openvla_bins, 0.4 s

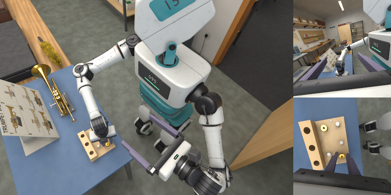R -231 266 977, -4 55 83, 95 -23 20, 35. L -24 116 578, -74 -50 46, 68 -55 48, 128. Base. Camera 995, 4 -56 -83

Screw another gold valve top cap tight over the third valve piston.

128 128 128 128 128 128 0 128 128 128 128 128 128 255 128 128 128
